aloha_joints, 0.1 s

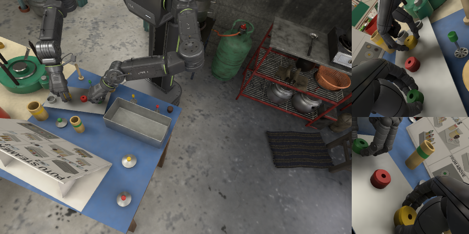R joints 80 9 -92 54 91 -45 -11, 646 42 36, 0 0 -100, 59 81 0, 27, tips 13 17 104, 20 55 105, 5 58 106, -8 35 47, -18 34 43. L joints 89 49 -106 98 72 -38 23, 568 159 37, 0 0 -100, -80 59 0, 16, tips 13 -27 104, 20 -55 105, 5 -55 105, -9 -36 47, -18 -35 42. Torso joints 634. Base. Camera 844 679 805, -48 -23 -84, -60 79 14
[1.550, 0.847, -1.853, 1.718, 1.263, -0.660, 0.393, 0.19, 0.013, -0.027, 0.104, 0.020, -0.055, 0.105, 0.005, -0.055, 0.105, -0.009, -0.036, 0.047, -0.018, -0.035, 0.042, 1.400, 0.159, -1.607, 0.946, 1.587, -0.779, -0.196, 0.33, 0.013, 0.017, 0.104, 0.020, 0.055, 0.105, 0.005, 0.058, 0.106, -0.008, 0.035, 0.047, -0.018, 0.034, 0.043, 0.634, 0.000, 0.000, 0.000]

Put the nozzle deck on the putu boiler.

[1.562, 0.852, -1.847, 1.726, 1.275, -0.674, 0.389, 0.00, 0.015, -0.044, 0.098, 0.019, -0.047, 0.102, 0.005, -0.045, 0.101, -0.009, -0.037, 0.046, -0.018, -0.035, 0.042, 1.418, 0.162, -1.613, 0.955, 1.597, -0.787, -0.189, 0.15, 0.016, 0.047, 0.094, 0.018, 0.041, 0.100, 0.005, 0.042, 0.099, -0.009, 0.036, 0.046, -0.018, 0.034, 0.043, 0.635, 0.000, 0.000, 0.000]
